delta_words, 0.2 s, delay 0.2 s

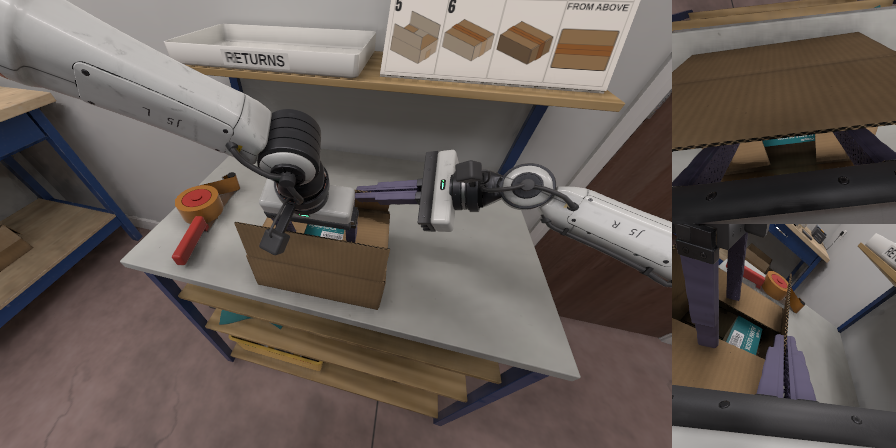R 54 323 397, -84 37 40, 19 -48 85, 3. L -30 381 332, 7 94 34, -98 0 20, 108. Base. Head 3 46. Camera 1295, 0 72 70, 100 0 0

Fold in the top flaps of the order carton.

R left 5 down 15 near 19 tipaway 17 ccw 1 tipright 4 close 3 L right 1 down 2 away 1 tipaway 0 B500500500
